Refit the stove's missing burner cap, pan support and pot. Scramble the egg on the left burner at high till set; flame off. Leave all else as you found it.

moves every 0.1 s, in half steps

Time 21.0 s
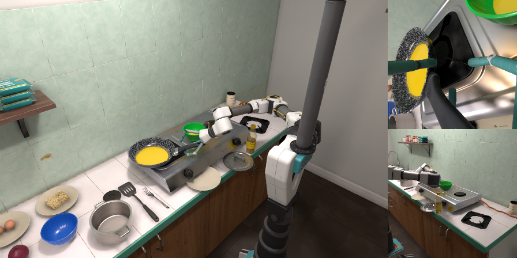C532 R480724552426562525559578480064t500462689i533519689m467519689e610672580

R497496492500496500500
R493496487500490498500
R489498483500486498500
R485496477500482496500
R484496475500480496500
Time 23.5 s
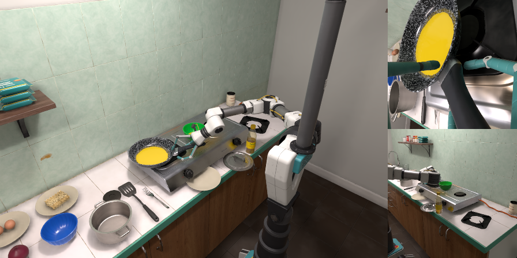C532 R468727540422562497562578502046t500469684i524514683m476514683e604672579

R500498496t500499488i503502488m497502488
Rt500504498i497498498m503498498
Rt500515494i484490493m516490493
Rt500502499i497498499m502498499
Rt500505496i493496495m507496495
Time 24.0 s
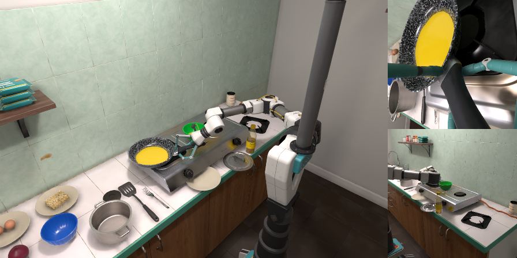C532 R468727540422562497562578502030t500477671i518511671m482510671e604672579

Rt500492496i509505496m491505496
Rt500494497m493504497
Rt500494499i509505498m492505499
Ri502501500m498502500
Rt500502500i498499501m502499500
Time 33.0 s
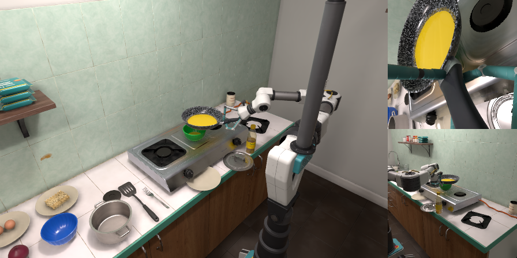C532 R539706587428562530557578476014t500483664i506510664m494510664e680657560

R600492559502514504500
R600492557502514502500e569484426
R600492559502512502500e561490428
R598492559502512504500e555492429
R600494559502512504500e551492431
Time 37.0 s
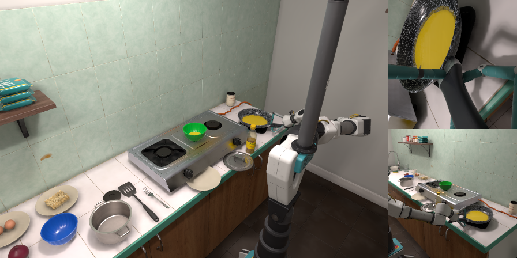C532 R631751646445562556543579456014t500483664i506510664m494510664e705676527

R500496496500500498500t500511494i496493496m503490496e496516502
Rt500499500i500500501m500500501
Ri501500500m499500500
R500496496t500499500i502500500m499501500
Rt500499499i502500499m498500499
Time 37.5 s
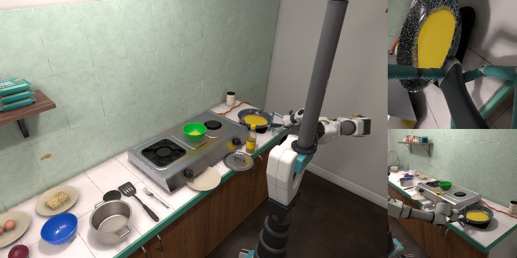C532 R631750646446562556544578455018t500481665i506511665m493511665e704677527

Rt500497500i503501500m497501500
Rt500489505i515505501m486505501
Rt500490506i519505502m482505502
Rt500495501i513502502m488502502
Rt500499499m495500502
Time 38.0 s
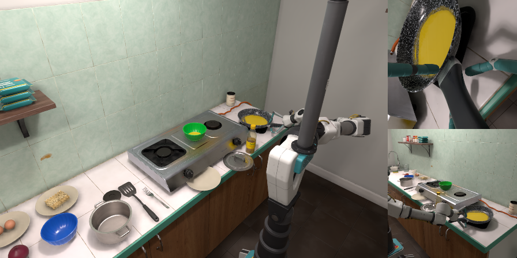C532 R631750646445562556544578455047t500470669i525516667m475516666e704677527

R500496496i502500502m498500502
R502492494i501500501m499500501
R503490492t500497508i503501508m497501508
R503488492t500498505i501500504m499501504
R502488494t500495513i504502513m496502513
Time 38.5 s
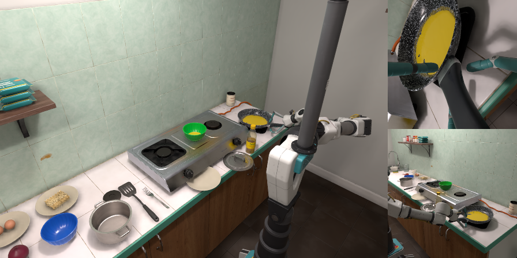C532 R631750646446562556544578455053t500467674i528516673m472516673e705676526

hold
hold
hold
R500494496500500500500
R500490494498500498500
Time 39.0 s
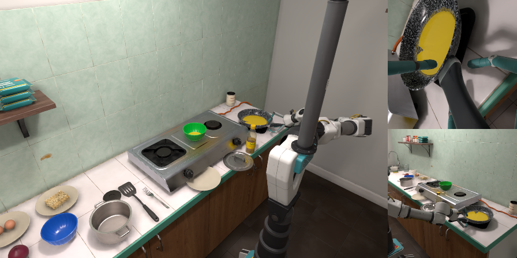C532 R632749646445562556544578455060t500464684i531518683m469518683e705676525

R503482492496500496500
R505472492492500493500
R509460487491500491500
R513446483489500489500
R516432477491500489500
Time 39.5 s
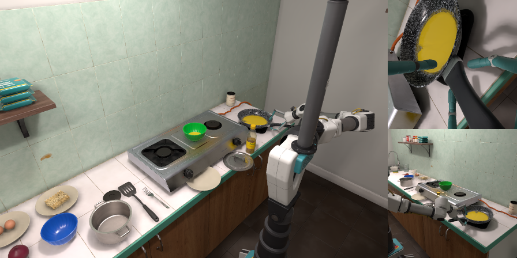C532 R634743643449568553547573451060t500464684i531518683m469518683e706667526

R520422475491500491500t500500502i501500502m499500502
R522414473493500491500t500494516i504502516m496502516e511462479
R522406475492500493500t500490515i508505515m491505515
R515398479t500485509i512507510m488508510
R509392485496500498500t500484502i514508502m486508502
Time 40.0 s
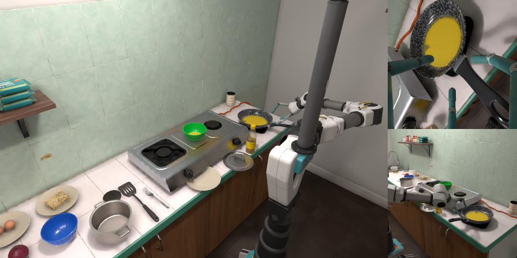C532 R639725638453573549551568447083t500452699i541524699m459524699e709656522

R505394490t500488500m489506500
R500400494t500494500i506504500
R500418498e498488504
R498440498e498498506
R498464498
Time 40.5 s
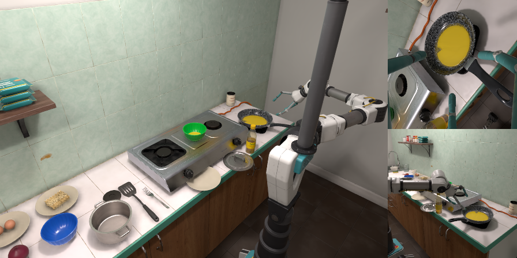C532 R640706637454574548552567447108t500440699i552530700m448530699e709651520

R498480498
hold
hold
hold
hold
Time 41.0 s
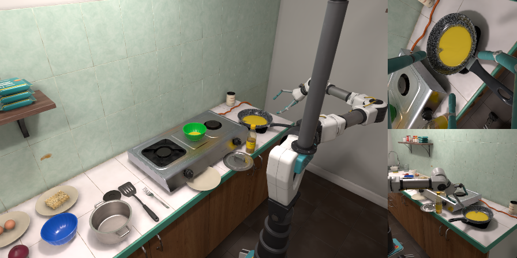C532 R640704637453574548552567447108t500440699i552530700m448530699e709651520

hold
R496498498
R496500500
hold
hold
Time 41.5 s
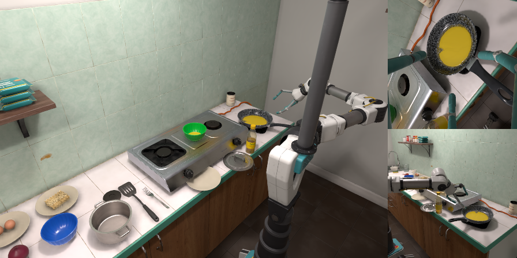C532 R639704638453574548552567447108t500440699i552530700m448530699e709651520

hold
hold
B501501502
B502504509
R496496498 B505509518
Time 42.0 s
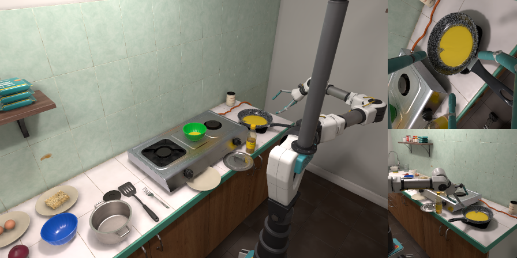C532 R637705638453574548552567447108t500440699i552530700m448530699e708651521

B507514527
R492494495500500498500 B509518536
R492494493 B511522545
B514526552
B515529559
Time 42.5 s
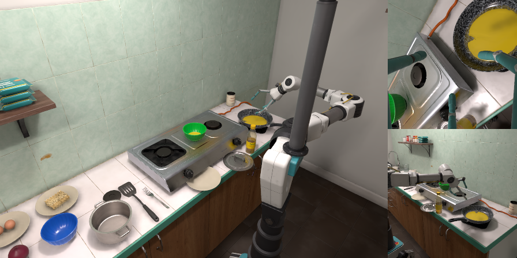C532 R603704638447574541558567454108t500440699i552530700m448530699e685650532

B516532565
B517535570
B518537575
B519539578
B520540580
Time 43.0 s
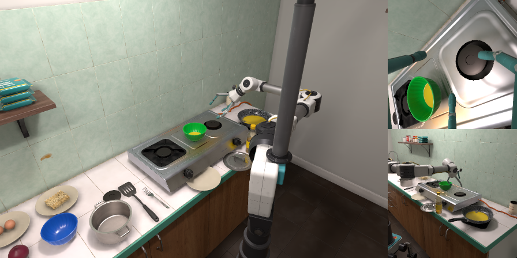C532 R533704626439574526568567471108t500440699i552530700m448530699e638650545

B520541582
B519541583
B519541581
B519539579
B518538576
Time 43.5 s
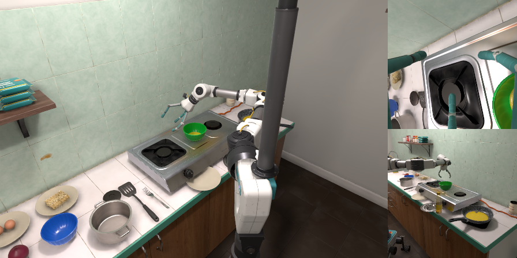C532 R452704583433574505574567495108t500440699i552530700m448530699e583650543

B517536573
B516534568
B515530562
B514527555
B512523547
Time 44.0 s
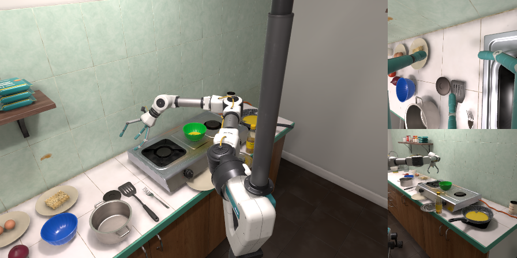C532 R404704537434575488573567514108t500440699i552530700m448530699e541650530

B510519539
B508515531
B506511523
B504507514
hold
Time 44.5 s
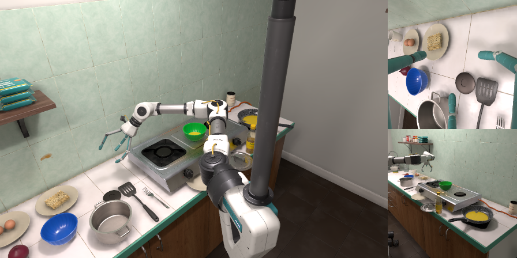C532 R388704514436575481571567521108t500440699i552530700m448530699e524650521

hold
hold
hold
hold
hold
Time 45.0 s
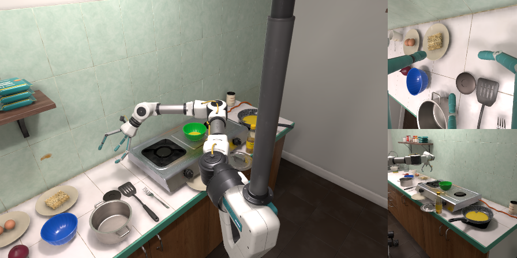C532 R387704513436574481571567521108t500440699i552530700m448530699e524650521

hold
hold
R501504490502498494500
R499512482505496488500
R494526468509490479500
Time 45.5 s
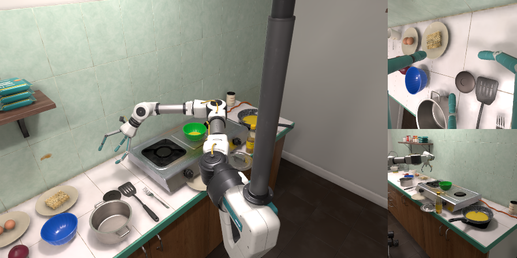C532 R388705512438576481573565523108t500440699i552530700m448530699e522649521

R489542455514486469500
R486558441519482459500
R484572433523480451500
R483582427526480448500
R483588427526480448500
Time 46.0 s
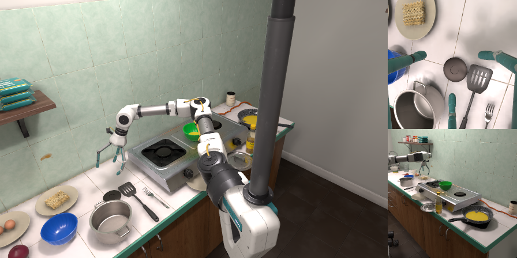C532 R386720501466593487584537540108t500440699i552530700m448530699e501647520

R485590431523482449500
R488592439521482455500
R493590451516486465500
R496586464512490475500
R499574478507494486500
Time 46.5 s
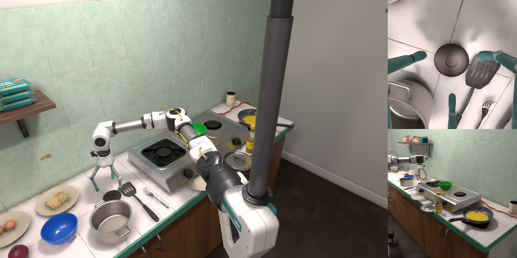C532 R385741490497600498584503553108t500440699i552530700m448530699e474657513

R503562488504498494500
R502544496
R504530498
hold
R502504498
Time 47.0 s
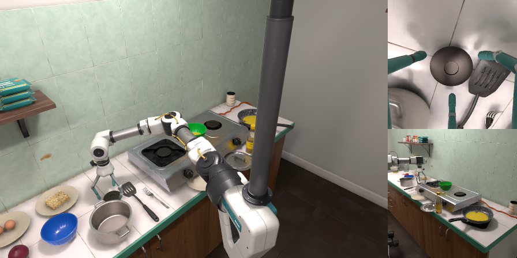C532 R386751488500600500584500554108t500440699i552530700m448530699e471660511

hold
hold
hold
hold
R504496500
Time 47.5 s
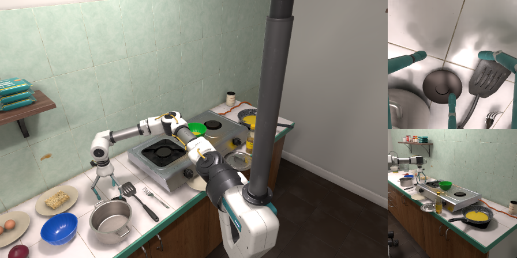C532 R385751488500600500584500554108t500440699i552530700m448530699e471660511

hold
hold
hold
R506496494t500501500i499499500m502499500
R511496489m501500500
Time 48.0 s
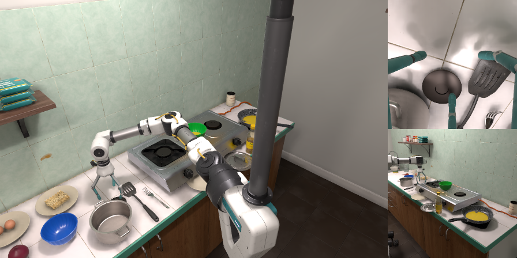C532 R386751488500600500584500554107t500440699i552530700m448530699e471660512

R517496479500502500500
R524498472500506500500
R528498466500508500500
R533498460500508500500
R533496460500506500500
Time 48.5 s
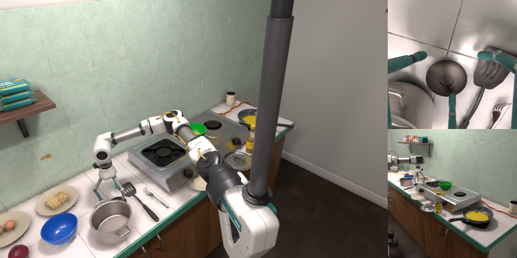C532 R390751483500600500586500551106t500440699i551530700m449530699e473659513

R531496462500506500500
R524496472
R517498479500504498500
hold
hold
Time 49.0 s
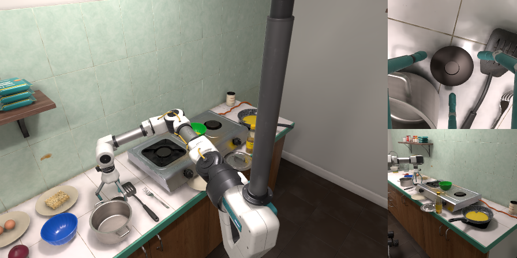C532 R395751477500600500588500548106t500440699i551530700m449530699e474658513

hold
hold
R504498498
R504502496500500502500
R504508496
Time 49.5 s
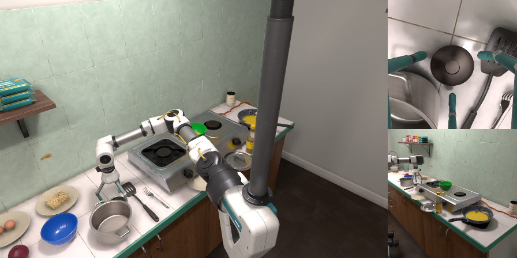C532 R395752477500600500588500548106t500440699i551530700m449530699e474658513

R504512498
R502514498
R502516498
R502516498
R504514498
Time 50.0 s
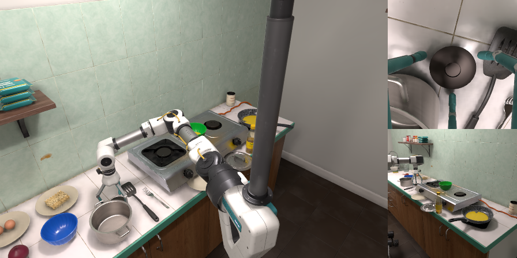C532 R395755477500600500588500548106t500440699i551530700m449530699e474659513

R504510498
R502506498
hold
hold
hold
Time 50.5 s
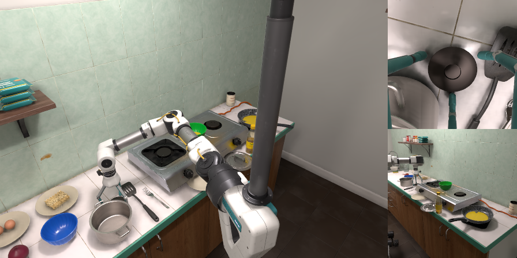C532 R395757477500600500588500548106t500440699i551530700m449530699e473659513

Rt500506500i495497500m505497500
Rt500511500i490494500m510494500
Rt500512500i490494500m511494500
Rt500512498i490494498m510494498
Rt500502500i496498500m504498500
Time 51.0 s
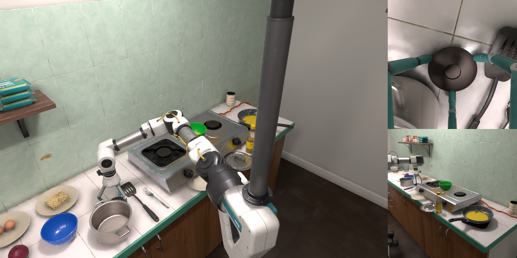C532 R395757477500600500588500548086t500452699i543525699m457525699e473659513

Rt500506499i489494499m511494499
Rt500511499i482490498m518489498
Rt500512499m518489498
Rm518490498
R502492498
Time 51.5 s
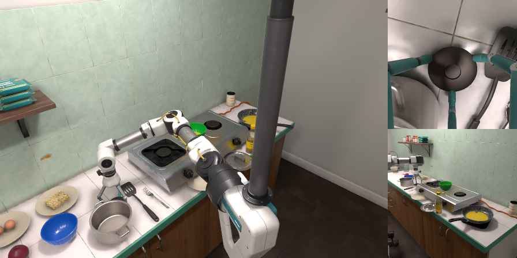C532 R395757477500600500588500548084t500452699i542524699m458524699e473659513

R502486500m518491498
R502480502
R503470510
R503462520
R500452532
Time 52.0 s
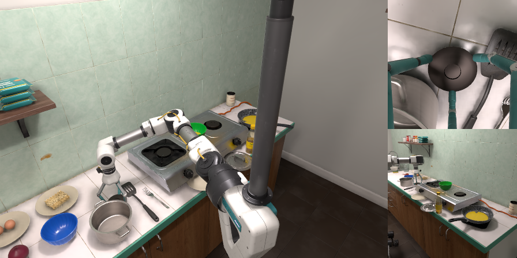C532 R395753479500600500588500548084t500453699i542524699m458524699e475658513

R497450540
R497454538498500500500
R500464532
R501476520
R501486510
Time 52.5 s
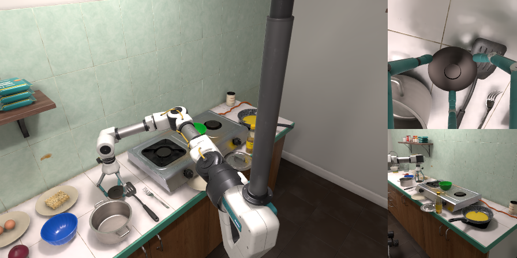C532 R394745486500600499588500548084t500453699i542524699m458524699e478655515

hold
hold
hold
R510488507502502500500
R517480517
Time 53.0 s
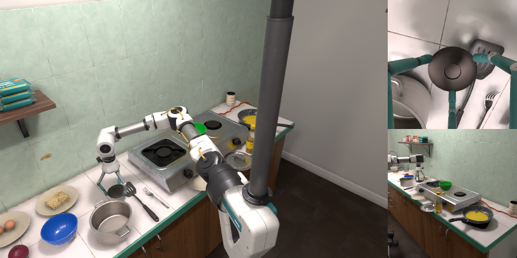C532 R394744487500600500588500548084t500453699i542524699m458524699e478655515

R532466534500504502500i482491498e537486514
R545454551500506502500
R558440568498508500500
R569432581500508500500
R572428587500508500500
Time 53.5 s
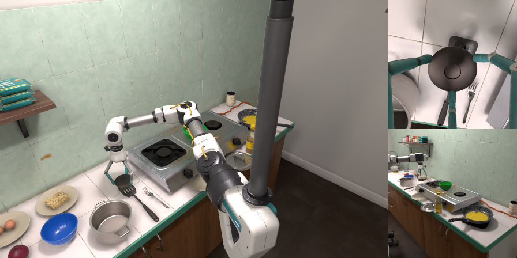C532 R402736497499600500590501544084t500453699i542524699m458524699e491649518

R576428589500508500500
R576436591500510498500
R578448593500510498500e576476505
R580462595500510500500
R584474600500510500500
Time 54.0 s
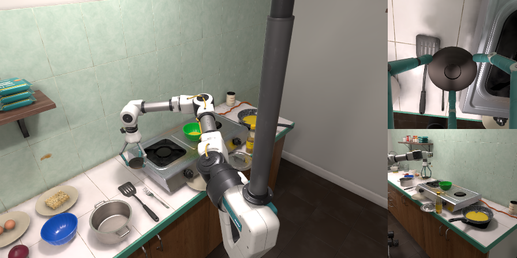C532 R418723517500600500592501538084t500453699i542524699m458524699e510641520

R585484604500512500500
R585488604500512500500i481492498m519491498
R585492604500510500500e552498495
R585492602500510500500
R580500595500510498500
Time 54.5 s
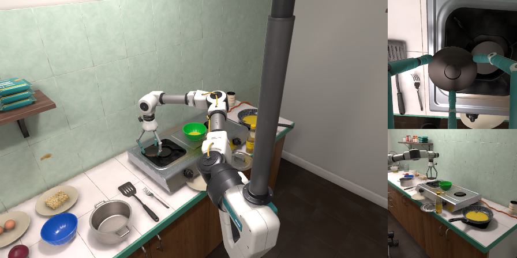C532 R437721543499600499595501530084t500453699i542525699m457525699e525638519

R571508585500510498500
R554516564
R537522545502504500500
R521524523
R509520509
